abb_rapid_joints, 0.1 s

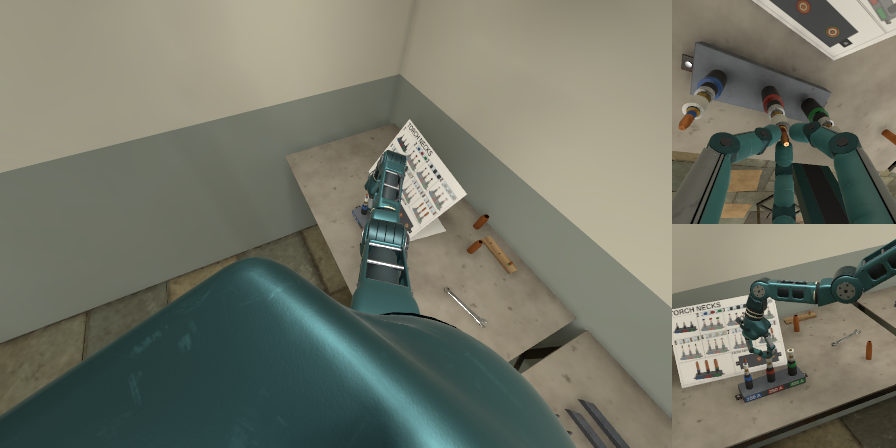R joints -37 48 45 13 -71 149, 515 334 155, -11 -23 -97, -39 -88 25, 9, tips 0 -13 153, 13 8 153, -9 5 152. Torso joints 837. Base. Camera 74 53 867, 34 40 -85, 76 -65 0
MoveAbsJ [-37.0,47.9,44.8,12.8,-70.8,149.2], vmax, fine, tool0;
g_MoveTo 8.7;
Set_thumb [0.0,-12.5,152.9];
Set_index [13.3,7.7,153.4];
Set_middle [-8.8,5.1,152.2];
Set_torso [836.6];
Set_base [0.0,0.0,0.0];

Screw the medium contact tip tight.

MoveAbsJ [-36.5,48.9,42.7,21.6,-78.3,120.6], vmax, fine, tool0;
g_MoveTo 16.4;
Set_thumb [0.0,-16.4,152.8];
Set_index [14.3,8.7,152.4];
Set_middle [-13.3,7.8,152.3];
